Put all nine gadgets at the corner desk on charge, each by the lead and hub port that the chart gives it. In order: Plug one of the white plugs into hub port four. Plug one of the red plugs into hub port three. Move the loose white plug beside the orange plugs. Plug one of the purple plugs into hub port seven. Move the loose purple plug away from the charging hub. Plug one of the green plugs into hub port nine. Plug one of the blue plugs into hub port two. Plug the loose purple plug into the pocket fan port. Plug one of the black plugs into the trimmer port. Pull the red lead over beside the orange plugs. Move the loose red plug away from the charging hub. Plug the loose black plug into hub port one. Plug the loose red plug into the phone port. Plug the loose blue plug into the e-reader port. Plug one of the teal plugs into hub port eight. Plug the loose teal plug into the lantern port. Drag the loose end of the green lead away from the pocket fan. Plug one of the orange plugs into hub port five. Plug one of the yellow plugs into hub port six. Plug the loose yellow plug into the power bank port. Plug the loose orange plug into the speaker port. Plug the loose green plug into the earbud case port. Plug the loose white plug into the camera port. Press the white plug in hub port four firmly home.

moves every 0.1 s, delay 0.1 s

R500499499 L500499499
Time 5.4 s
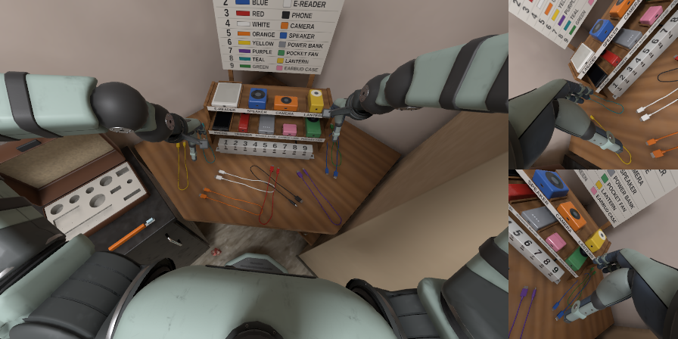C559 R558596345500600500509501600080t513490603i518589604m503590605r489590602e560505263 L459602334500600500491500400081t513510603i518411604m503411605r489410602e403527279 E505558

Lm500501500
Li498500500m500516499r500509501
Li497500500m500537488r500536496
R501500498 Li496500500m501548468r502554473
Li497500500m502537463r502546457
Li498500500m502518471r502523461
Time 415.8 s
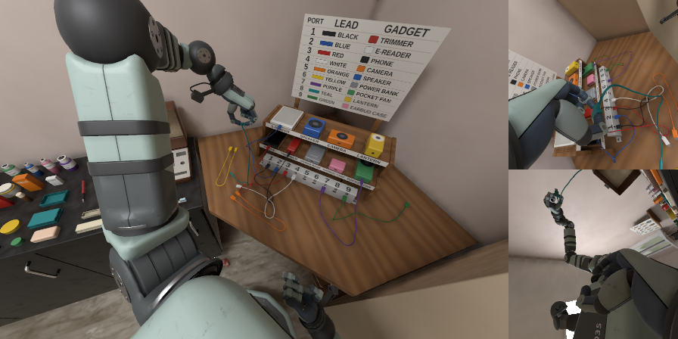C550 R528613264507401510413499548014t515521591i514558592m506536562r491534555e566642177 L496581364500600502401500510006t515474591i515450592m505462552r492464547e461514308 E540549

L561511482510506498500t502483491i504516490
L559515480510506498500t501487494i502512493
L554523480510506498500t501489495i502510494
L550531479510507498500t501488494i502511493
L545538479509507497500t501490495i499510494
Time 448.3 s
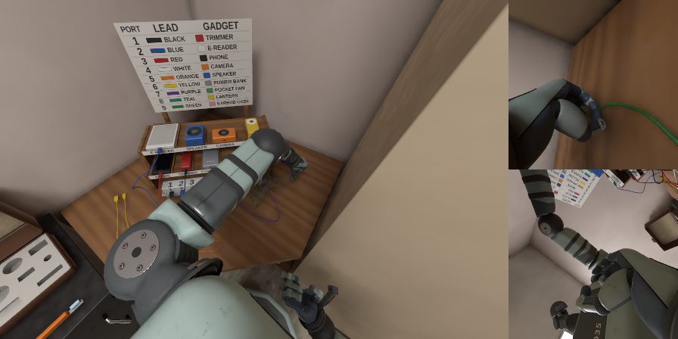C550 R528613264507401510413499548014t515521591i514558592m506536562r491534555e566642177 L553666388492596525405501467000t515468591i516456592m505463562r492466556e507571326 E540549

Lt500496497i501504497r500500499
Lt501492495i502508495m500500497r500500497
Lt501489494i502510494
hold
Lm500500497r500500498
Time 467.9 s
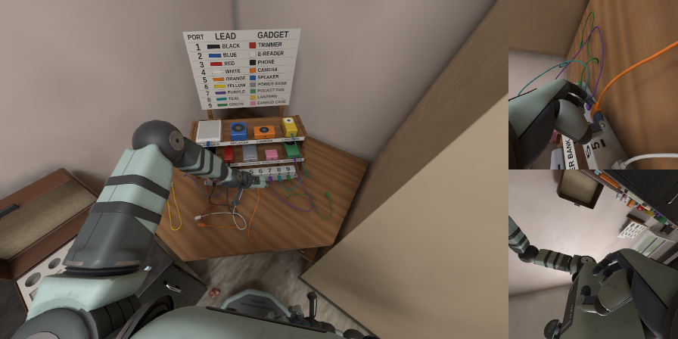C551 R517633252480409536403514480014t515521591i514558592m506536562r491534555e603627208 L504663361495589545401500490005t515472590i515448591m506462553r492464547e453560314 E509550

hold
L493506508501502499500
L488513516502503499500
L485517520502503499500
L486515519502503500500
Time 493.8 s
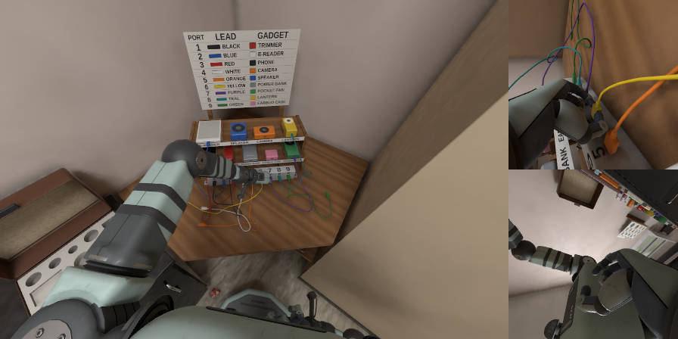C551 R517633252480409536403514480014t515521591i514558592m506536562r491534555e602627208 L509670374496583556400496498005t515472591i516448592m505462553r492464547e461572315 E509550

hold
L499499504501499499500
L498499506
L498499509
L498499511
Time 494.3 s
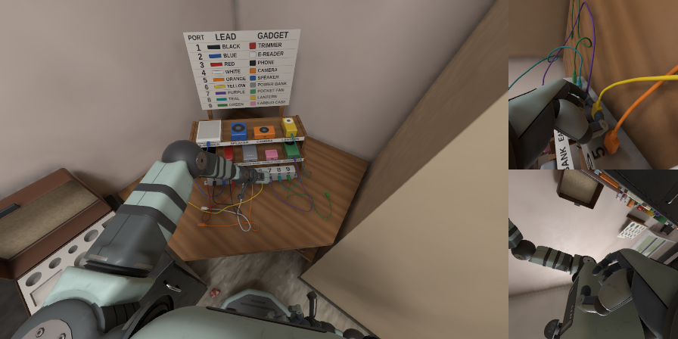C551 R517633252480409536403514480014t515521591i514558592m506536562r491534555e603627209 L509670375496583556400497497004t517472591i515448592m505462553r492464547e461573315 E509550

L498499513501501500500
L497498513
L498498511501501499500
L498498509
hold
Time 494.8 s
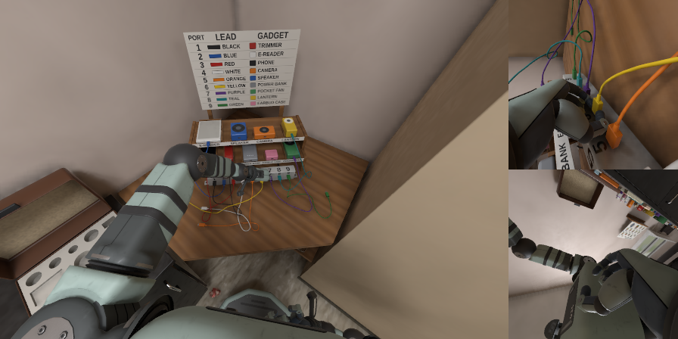C550 R517633252480409536403514480014t515521591i514558592m506536562r491534555e603627209 L509670378497583556400497499004t519472591i515449591m505462553r492464547e461575315 E509550

L498498507501500500500
hold
hold
L498498505
L499498504501500500500t498480487i504518489
L499498504501500503500t499493496i501507497
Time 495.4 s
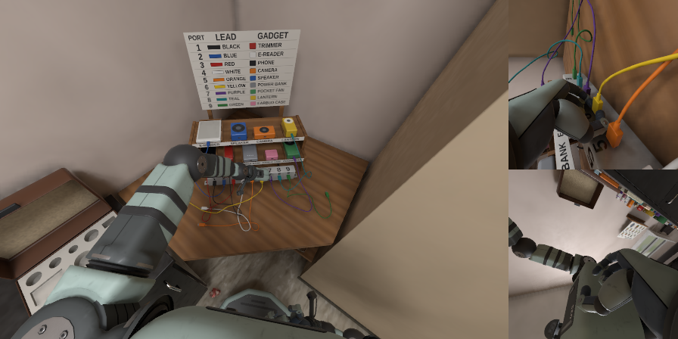C550 R517633252480409536403514480014t515521591i514558592m506536562r491534555e603627209 L509670378497583556400497499004t519472591i515449591m505462553r492464547e461576315 E509550

L499497504501500506500t500501500i500500501
Li500499500
hold
Lt500501500i500498500
L498499500499500501500t499503500i499497500
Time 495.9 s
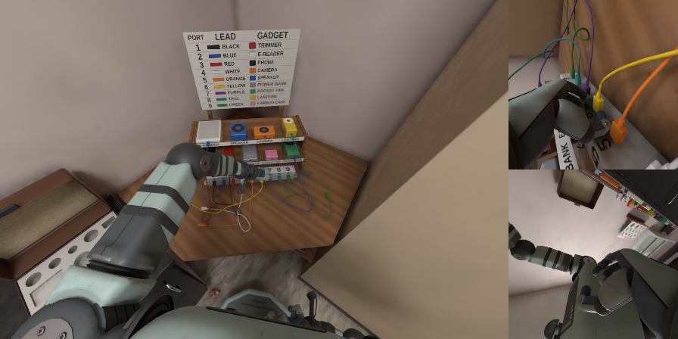C551 R517633252480409536403514480014t515521591i514558592m506536562r491534555e602627208 L509670379493582557400492500006t520474591i515447592m505463553r492464547e463574314 E509550

L498499492496500503500t497506500i499494500m500501502r500501502
L499500484493499505500t495506500i499496500m500500505r500502505e503490499
L500502481492500504500t495505499i500498500m500500507r500502506
L500503483494500502500t497501499m500500505r500501505
L500502490497500501500t499499500m500500505r500500504
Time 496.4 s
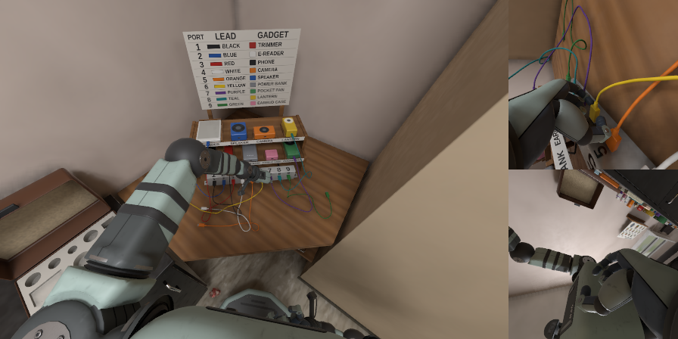C551 R517633252480409536403514480014t515521591i514558592m506536562r491534555e603627208 L508670373488586549401486501015t515480590i514443592m505463558r492466552e464571314 E509550

Lt500498500
Lr500500502
Lm500500501
Lt500499500i500502500
L499498499499500499500t500496500i500505500
L499496499499499499500t500496500
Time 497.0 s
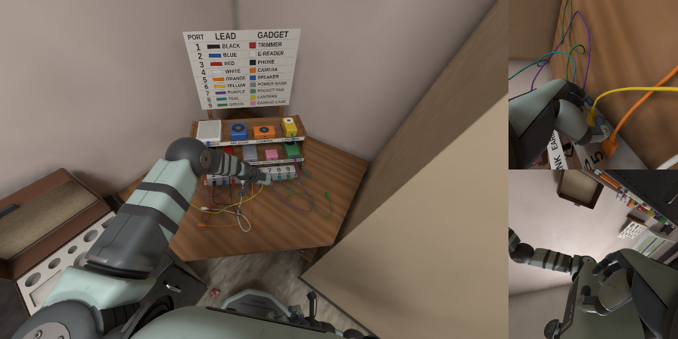C551 R517633252480409536403514480014t515521591i514558592m506536562r491534555e603627208 L509671371488587547401486501012t514478590i514444592m505463562r492466555e464570314 E509550

Lt500496500i501505500
Li501505500
Lt500498500i501505500
Lt500498500i500505500
Lt500498500i500505500
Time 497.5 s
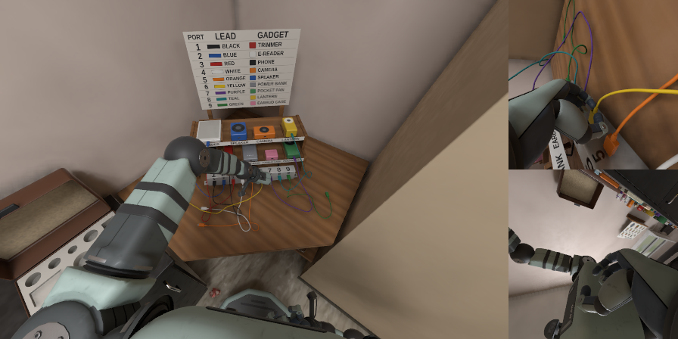C551 R517633252480409536403514480014t515521591i514558592m506536562r491534555e603627208 L509670371488588547401486500004t515473590i516451592m505463562r492466555e464569314 E509550

Lt500498500i500505500
Lt500497500i501505499
Lt500496500i500500499
Lt500496500
Lt500496498i501505497r500500499
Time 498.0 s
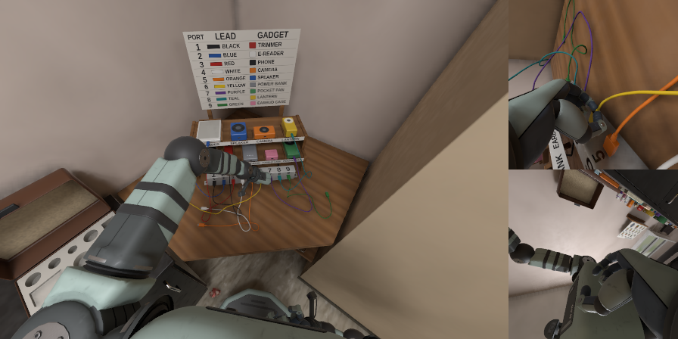C551 R517633252480409536403514480014t515521591i514558592m506536562r491534555e603627208 L509670371488588547401486500000t515470591i516455592m505463562r492466555e464569314 E509550

Lt501493495i502511494m500500497r500500497
Lt501489492i503515491
L499500501t501487492
L498501504m500500497r500500498
L498501508r500500498
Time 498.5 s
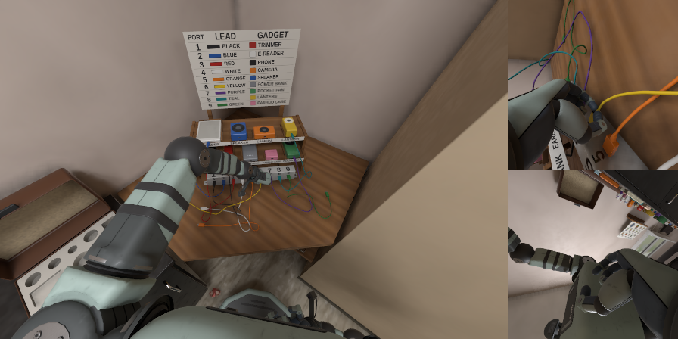C551 R517633252480409536403514480014t515521591i514558592m506536562r491534555e602627208 L509670371488588546401486500000t515471591i516456592m505463559r492466553e464570314 E509550

L497501511m500500497r500500498
L497500514
L496498517m500500498r500500498
L495497518
L495496519t500487493i502512493m500500498r500500498
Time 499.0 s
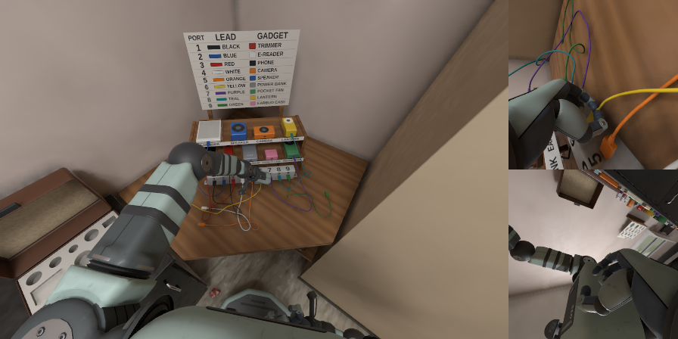C550 R517633253480409536403514480014t515521591i514558592m506536562r491534555e602627210 L509672373488589545401486502000t517470590i516457591m505463556r492466550e464574315 E509550

hold
hold
L494496516m500499498r500499499
L494495516
L493494517
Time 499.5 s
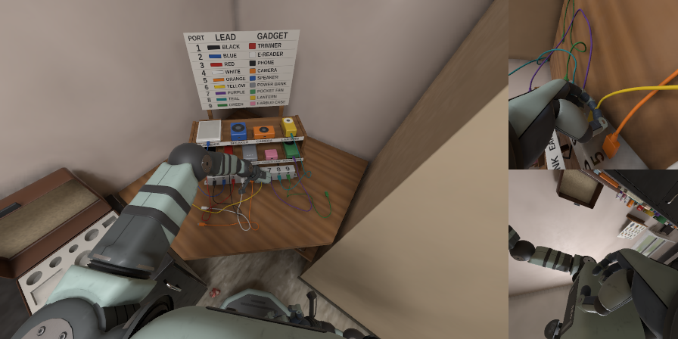C550 R517633253480409536403514480014t515521591i514558592m506536562r491534555e602627210 L509671374489589545401486502000t517469589i516456591m505462553r492466548e464574316 E509550

L493494518
Lt499489495r500499499
hold
hold
hold
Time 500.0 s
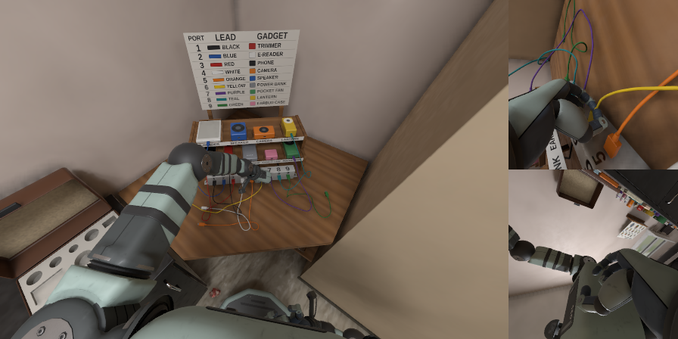C550 R517633253480409536403514480014t515521591i514558592m506536562r491534555e602627210 L509671375489589545401486502000t517469589i516456591m505462552r492464547e464574316 E509550

L493496510
L494496503
L494496502502499501500t498493497i501507495m500501502r500500502
L494496503501500503500t498497499i500502498m500502506r500502505
L494496503501500504500t498504501i499493500m500501506r500501506
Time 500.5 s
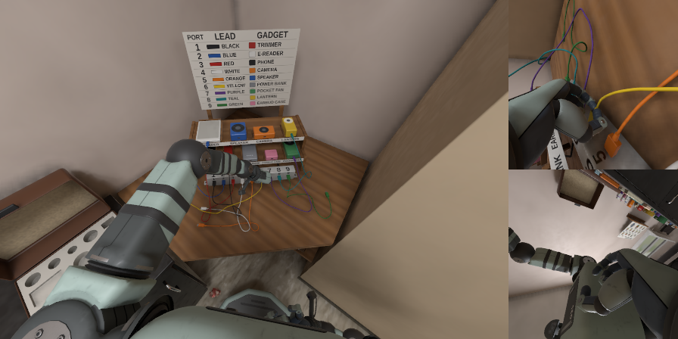C551 R517633252480409536403514480014t515521591i514558592m506536562r491534555e602627208 L509671372488588546401486501000t517468589i517455591m505463553r492464548e464571314 E509550

L496495503501499504500t497502501i499497500m500501507r500500506
L499492501501499504500t497506501i498494500m500500505r500501505
L501486498501500503500t497510502i498492500r500501503
L504476492500500497500t497513502i498489500
L503469485499499492500t499508501
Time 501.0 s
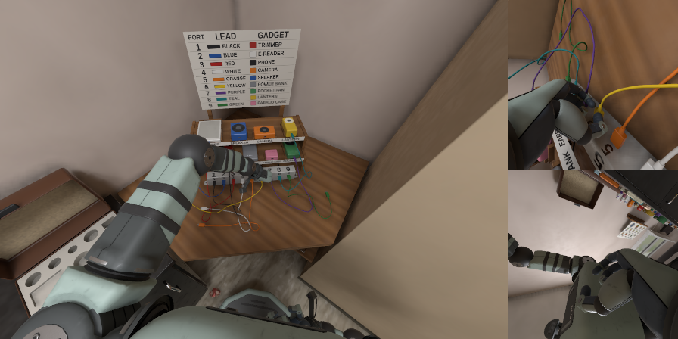C551 R517633252480409536403514480014t515521591i514558592m506536562r491534555e602627208 L509666372482587547402480500008t514475591i515446591m505464562r492466555e467567313 E509550

L488468480496497491500t500502499i499497500
L469470477492494493500t501499499i500501500
L453469474489492494500e455463494
L445468472488491493500i500502500
L439474471490489494500
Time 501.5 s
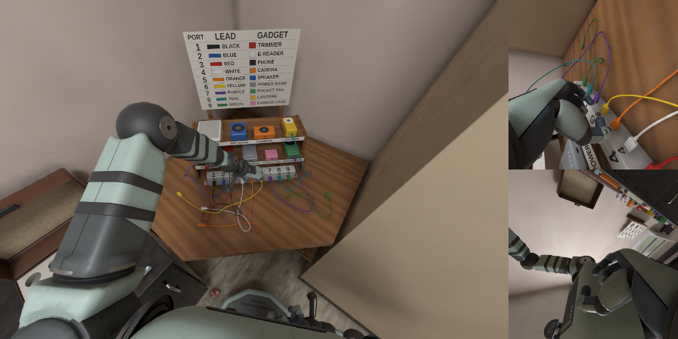C551 R517633252480409536403514480014t515521591i514558592m506536562r491534555e602627208 L496650361491593535401493492014t514479590i514441592m505464562r492466555e453549311 E509550

L435481472492487495500
L434486473494486496500
L433488475495486496500
L432493479496486497500
L432498483497485497500
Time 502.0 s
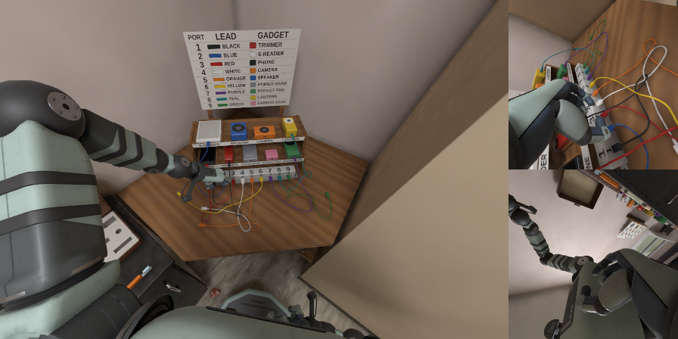C551 R517633252480409536403514480014t515521591i514558592m506536562r491534555e603627208 L461642347493597522405500469014t514479590i514442592m505464562r492466555e426535301 E509550

L431507489498483498500
L431514496499482500500
L431519501500481501500e466518485
L435523505500481501500
L448535516501482501500
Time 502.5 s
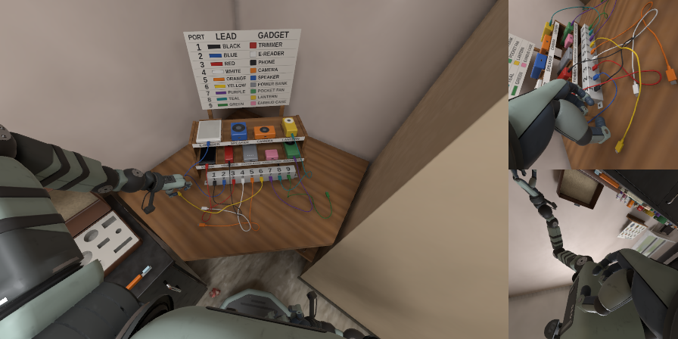C551 R517633252480409536403514480014t515521591i514558592m506536562r491534555e603627208 L425648343489598516420501441014t514479590i514442592m505464562r492466555e405539290 E509550

L465545527502485502500
L481545529502488502500
L491537525502491502500
L498520514
hold
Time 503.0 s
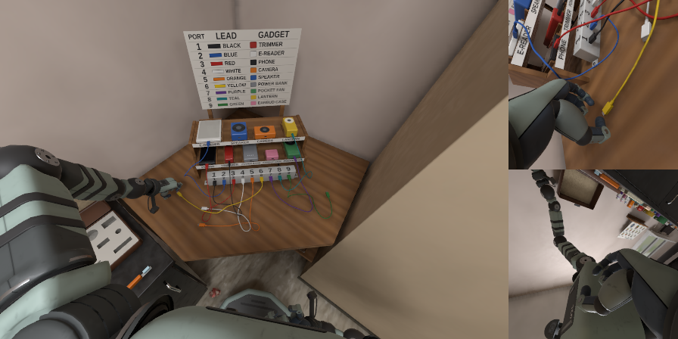C551 R517633252479409536403514480014t515521591i514558592m506536562r491534555e603627208 L410669355483597515435500424014t514479590i514442592m505464562r492466555e401559295 E509550

hold
L501498499
L501501501
L504508507500500501500
L507515511499500502500
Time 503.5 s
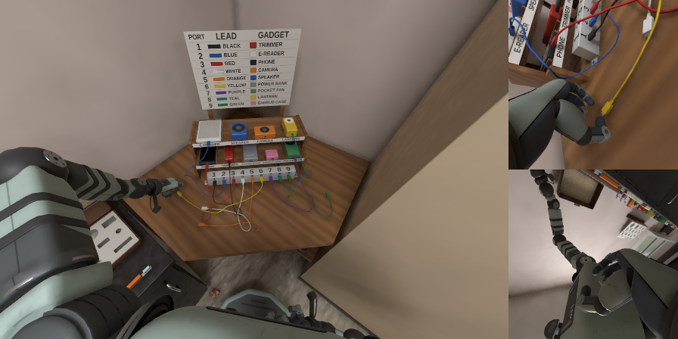C551 R517633252479409536403514480014t515521591i514558592m506536562r491534555e603627208 L410669357483597516435501424014t514479590i514442592m505464562r492466555e401562297 E509550

L507517508
L504516502
L500513499
L500508498t500499500i500502500
L500504499t501496500i501505500
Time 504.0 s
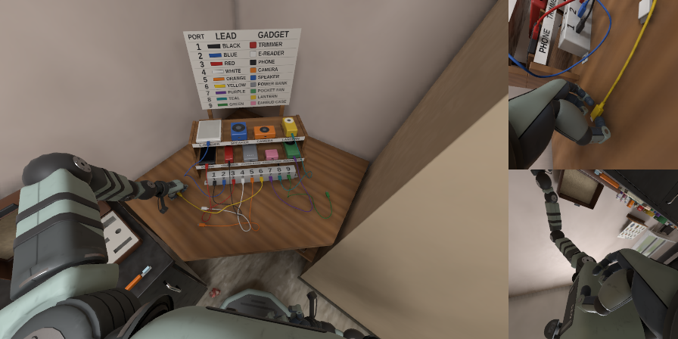C551 R517633252480409536403514480014t515521591i514558592m506536562r491534555e603627208 L412678359481597515435499424014t514479590i514442592m505464562r492466555e405569301 E509550

L501501499
Lt500496500i500505500
Lt500497500i500505500
hold
Lt500498500i501504501
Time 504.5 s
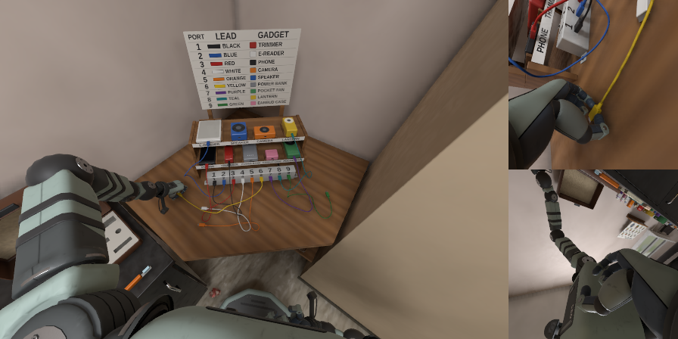C551 R517633252480409536403514480014t515521591i514558592m506536562r491534555e603627208 L412678359481597515435499424006t515475591i515449591m505464562r492466555e405570301 E509550

Lt500498500i501504501
Lt500501500i500501500
Lt500498498i500502498m500500498r500500498
Li500502498m500500497
Lt501495498i501504499r500500497
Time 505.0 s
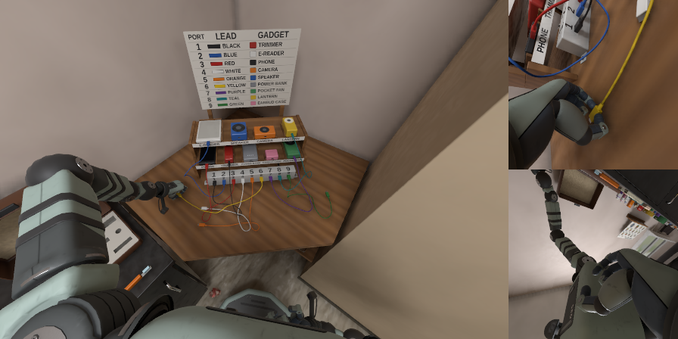C551 R517633252480409536403514480014t515521591i514558592m506536562r491534555e603627208 L412678359481597515435499424004t515474590i515451591m505464561r492466555e405570301 E509550

Lm500500497
Lm500500497r500500498
Lr500500498
L500499499t500495498i500505497m500500498r500500498
L500494499t501490496i501510495m500499498
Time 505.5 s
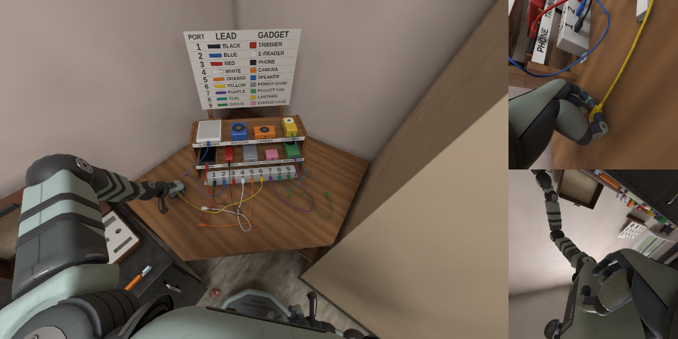C551 R517633252480409536403514480014t515521591i514558592m506536562r491534555e603627208 L412678359481597515435499424003t515473590i516452591m505464557r492466551e405570301 E509550

L501487498t501487494i502512493r500499498
L503477495t501491496i502509495m500500498
L504469489501501500500t500493497i501507496m500500498r500499498
L504465480501503500500t501493497r500499498
L505463473500506500500e488464479
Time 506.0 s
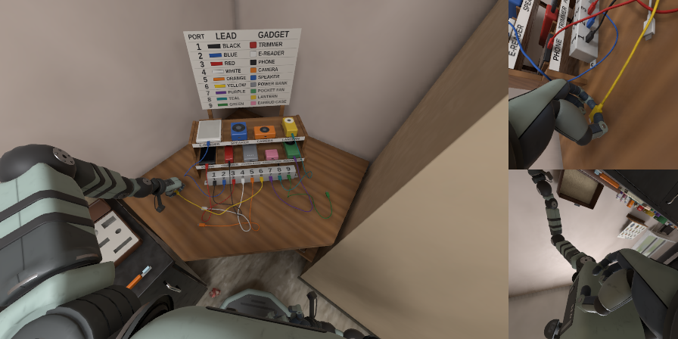C551 R517633252480409536403514480014t515521591i514558592m506536562r491534555e603627208 L413668356481597516434500425003t515473590i515452592m505463554r492465549e403562299 E509550

L510458467500508500500t501492497m500499499e491459475
L517454464500510499500t501491496i502509495r500499499
L527453466500511500500t501489495i502510494
L534454470500511500500t501487494i502512493
L538455471499510500500t502486493i503513492
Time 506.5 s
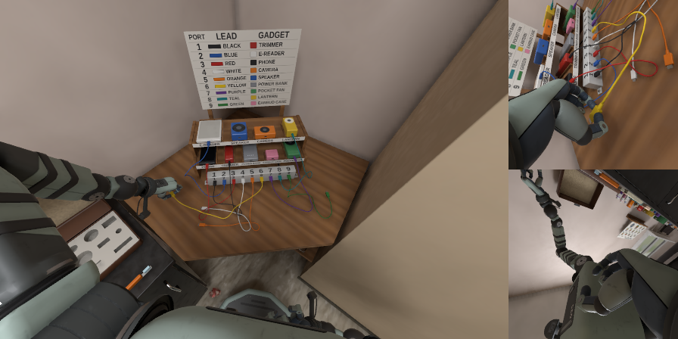C551 R518633252479409536403514480014t515521591i514558592m506536562r491534555e603627208 L422646340484597519423500437004t515473590i515452592m505462553r492464547e401540287 E509550

L540456472499510500500t502484492i503514490
L543458476500511500500i502515490
L546461480500511500500t501486493i503513492
L550464485500511500500t501488494i503512493
L552467489499511500500t500493497i502507496e530476486
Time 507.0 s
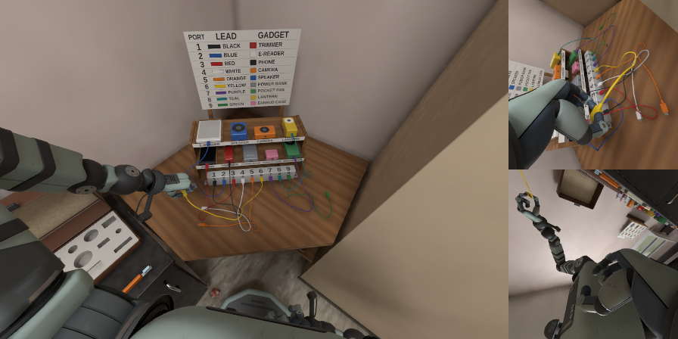C551 R517633252480409536403514480014t515521591i514558592m506536562r491534555e603627208 L445624328488597522412500452004t515473591i515452592m505462553r492464547e414519276 E509550

L554469491499511500500e531480489
L555472493500510500500
L557477496500509500500
L557482499500507500500
L550486501500505500500
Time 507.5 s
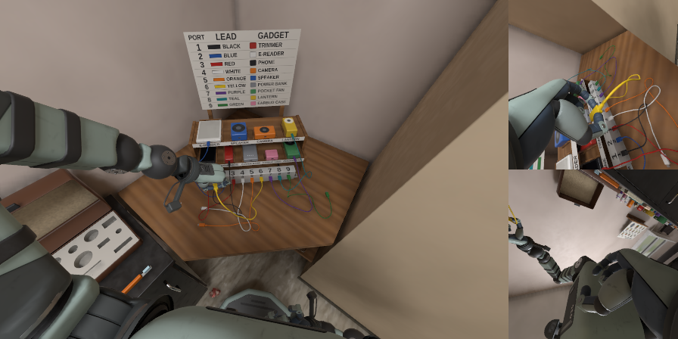C551 R517633252480409536403514480014t515521591i514558592m506536562r491534555e603627208 L475610325491597523405499469004t515473591i517452592m505462553r492464547e432508271 E509550

L538490502500504499500
L521494501
L506498499
hold
hold
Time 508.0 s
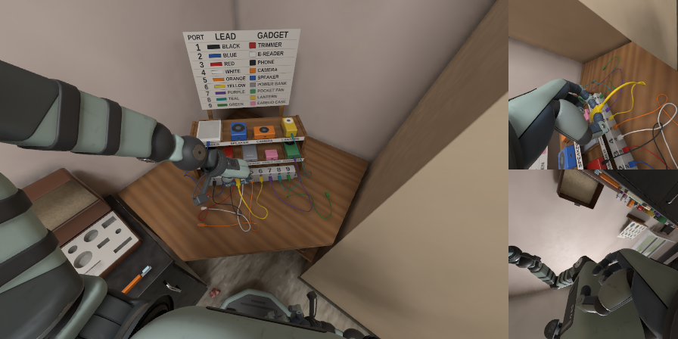C551 R517633252480409536403514480014t515521591i514558592m506536562r491534555e603627208 L489606326493597523404499474004t515473591i517452592m505462553r492464547e442507271 E509550

hold
hold
hold
hold
B501499493
B504497477
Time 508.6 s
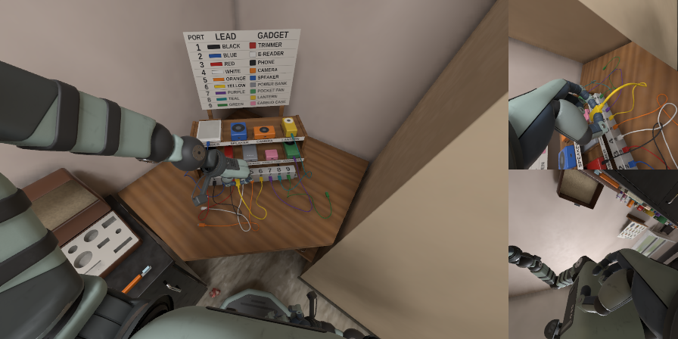C551 R517633252480409536403514480014t515521591i514558592m506536562r491534555e603627208 L489606326493597523404500474004t515473591i517452592m505462553r492464547e442507271 E509550

B507495460
Lt502494497i500507495 B509494450
B509495452
B506496464
L498499498 B503498483
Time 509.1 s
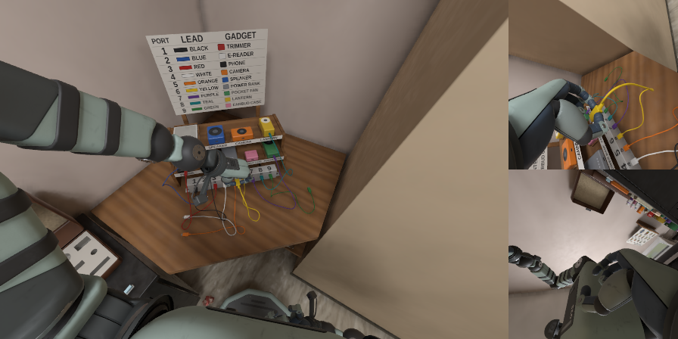C551 R517633252480409536403514480014t515521591i514558592m506536562r491534555e602627208 L488607326493597523404500474004t516473591i516452591m505462553r492464547e442507271 E509550

hold
hold
hold
hold
hold
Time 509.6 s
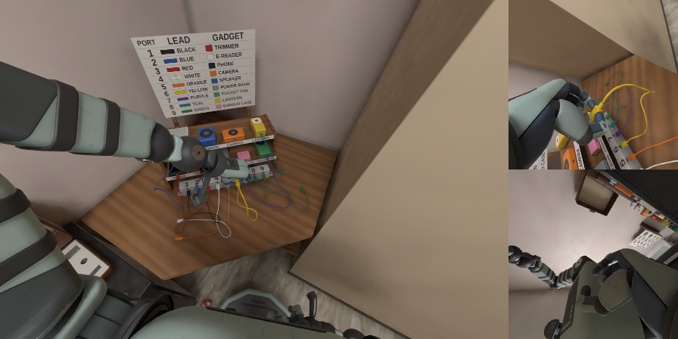C550 R517633252479409536403514480014t515521591i514558592m506536562r491534555e603627209 L489606326493597523404500473004t516474591i516452591m505462553r492464547e443507271 E509550

hold
hold
hold
hold
hold
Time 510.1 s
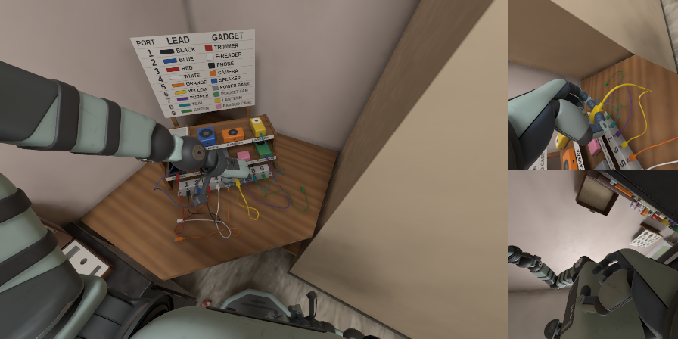C551 R517633252480409536403514480014t515521591i514558592m506536562r491534555e603627208 L489606326493597523404500474004t516474591i516452591m505462553r492464547e442507271 E509550

hold
hold
hold
L496511513
L493524528
L490535539
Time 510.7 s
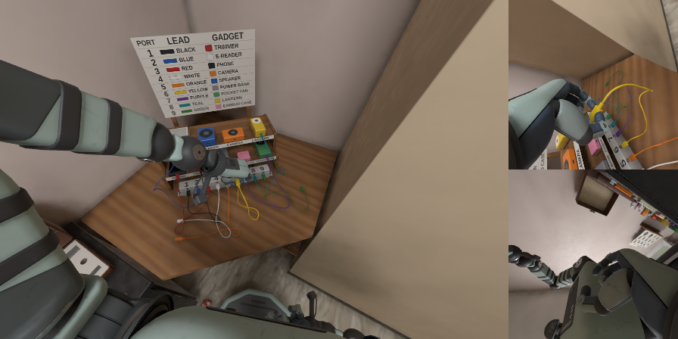C550 R517633252480409536403514480014t515521591i514558592m506536562r491534555e603627209 L488608328493597523404500474004t516474591i516452591m505462553r492464547e442508274 E509550

L487540543t499492497
L485542543t500490496i502509495
L482543542t500489495i502510494
L482540542t501487494i502512493
L482536543t501486493i501513491
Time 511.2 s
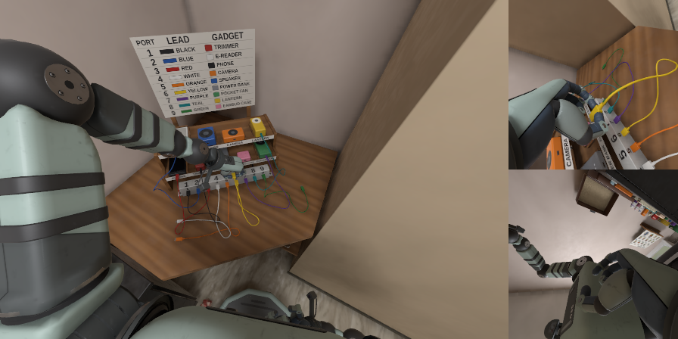C551 R517633252480409536403514480014t515521591i514558592m506536562r491534555e603627208 L481629350493597523404499474004t516473590i517452591m505462553r492464547e441526297 E509550

L484529539t501485492i501514490
L488521531
L494510517t502484492
Lt501486493i502513492
Lt501488494i502511493
